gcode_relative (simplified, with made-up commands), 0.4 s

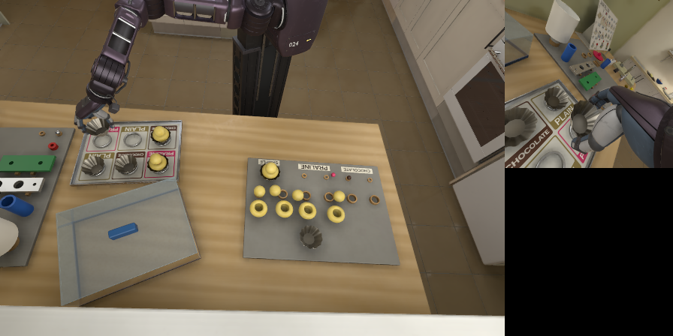R 142 -717 128, 0 1 -100, -19 -98 -1, 54, tips 13 6 104, 20 73 105, 5 72 105, -8 35 48, -18 35 43. Base. Camera 754 -566 770, -40 28 -87, 46 89 7

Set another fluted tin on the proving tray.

G91 G1 X-40.8 Y-23.0 Z-52.1 A-0.3 B0.0 C-7.3 S39.0
